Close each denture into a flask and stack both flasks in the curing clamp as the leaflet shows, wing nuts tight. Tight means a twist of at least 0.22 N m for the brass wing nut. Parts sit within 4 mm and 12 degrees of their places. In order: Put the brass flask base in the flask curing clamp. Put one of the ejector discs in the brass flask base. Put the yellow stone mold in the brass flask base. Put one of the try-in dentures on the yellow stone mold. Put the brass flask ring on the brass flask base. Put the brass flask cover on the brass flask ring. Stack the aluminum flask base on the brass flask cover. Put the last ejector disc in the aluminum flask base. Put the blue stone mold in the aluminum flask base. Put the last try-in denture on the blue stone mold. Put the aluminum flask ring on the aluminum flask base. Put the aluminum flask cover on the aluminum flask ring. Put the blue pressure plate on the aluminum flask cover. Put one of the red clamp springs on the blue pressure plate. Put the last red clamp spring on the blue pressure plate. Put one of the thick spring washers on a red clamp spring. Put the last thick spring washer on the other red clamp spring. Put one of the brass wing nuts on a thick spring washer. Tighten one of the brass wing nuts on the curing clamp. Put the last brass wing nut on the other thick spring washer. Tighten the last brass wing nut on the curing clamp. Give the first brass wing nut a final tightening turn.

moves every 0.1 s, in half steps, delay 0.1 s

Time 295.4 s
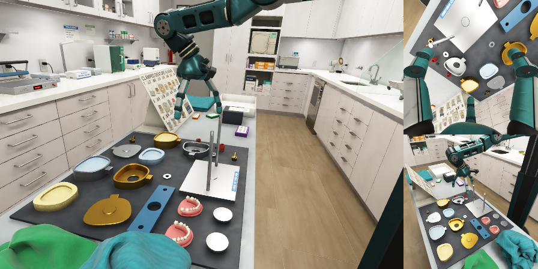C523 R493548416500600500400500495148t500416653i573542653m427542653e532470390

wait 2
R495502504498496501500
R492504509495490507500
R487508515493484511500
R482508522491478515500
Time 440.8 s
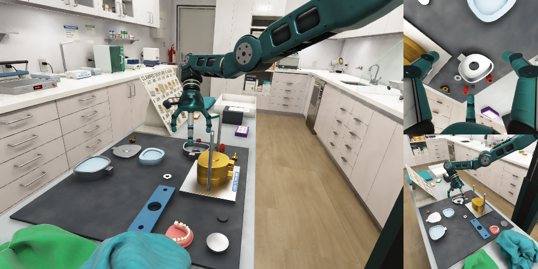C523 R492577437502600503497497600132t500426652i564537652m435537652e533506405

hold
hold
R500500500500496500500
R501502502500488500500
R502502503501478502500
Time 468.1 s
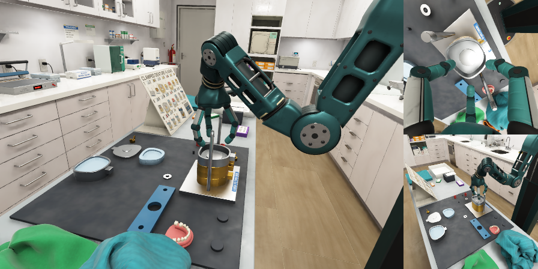C523 R508561393508600496522494403071t500456652i538522652m462522652e559540358

R476452440500474503500m490506500
R476458443500468503500
R475464446498466504500t500498500
R472470451498464504500
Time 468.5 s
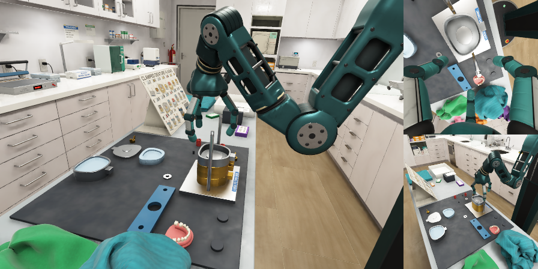C523 R503552381506600498541496409097t500443652i549528652m451528652e554539356

R467476455498462504500
R459480458499462506500
R456484461499464506500
R455486462500464503500
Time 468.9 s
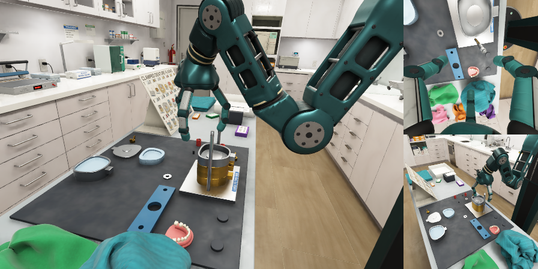C523 R496547372503600499564498423097t500443652i550529652m450529652e550537353

R453486463500464503500
R458488466500468503500
R465490472500474503500
R475494481500482503500
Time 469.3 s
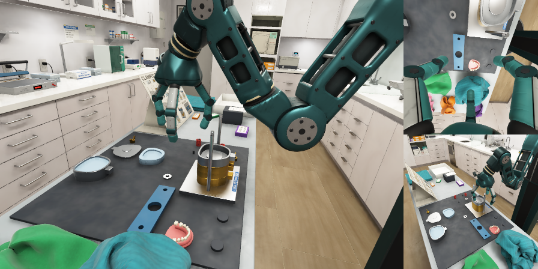C523 R487544364502600500581499441098t500443652i550529652m450529652e545535351

R484496490500488503500
R493498495
hold
R500500500
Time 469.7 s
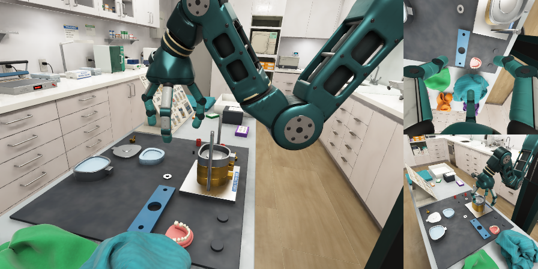C523 R484543362500600500585500447098t500443652i550529652m450529652e543534350

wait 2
B498500497
B491500489
B482500476
B472501463
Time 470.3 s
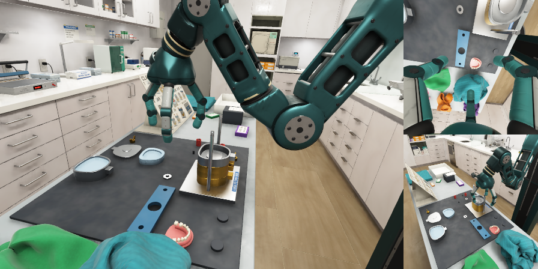C523 R484544363501600500584499446098t500443652i550529652m450529652e544534351

R510496500 B463502451
B455502442
B450503435
R502498499 B445504427
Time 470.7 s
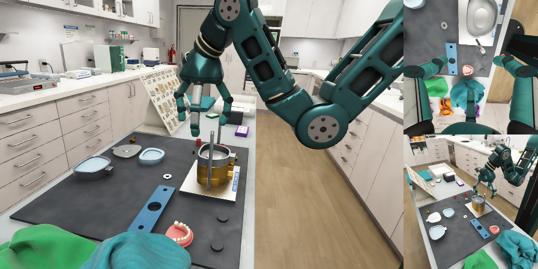C523 R502544373501600500576499435098t500443652i550529652m450529652e559534353

B441504422
R500500500 B440504422
B440504422
B442504423
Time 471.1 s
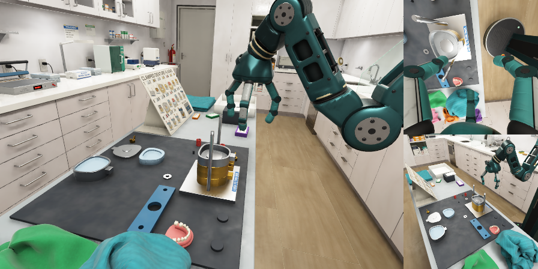C523 R533543385500600500560500420098t500443652i550529652m450529652e584534352

B445504428
B451503435
B457503445
B465502454
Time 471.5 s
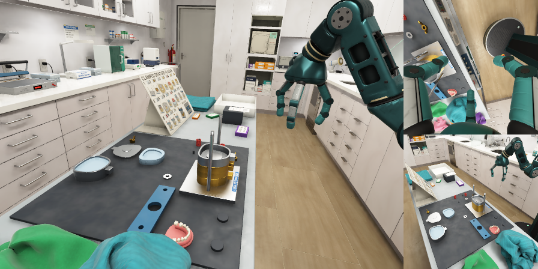C523 R566543388500600500542500409098t500443652i550529652m450529652e608534346

R496502501 B474502466
R496502501 B484501480
R494502502 B494501491
B505501491
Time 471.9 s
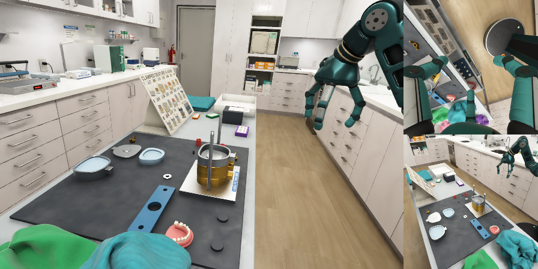C523 R581543387500600500532500405098t500443652i550529652m450529652e619534341

B517500479
B529500461
B540499445
R500504510 B548498433
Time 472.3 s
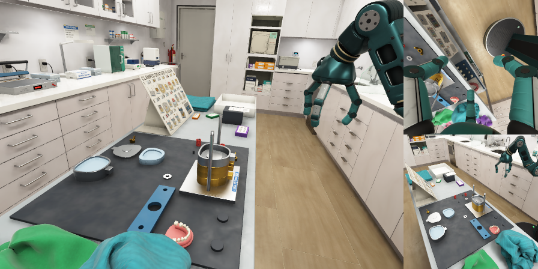C523 R582543395500600500527500404098t500443652i550529652m450529652e618534348

B555496425
R502502506 B559496421
B561495421
B559495423
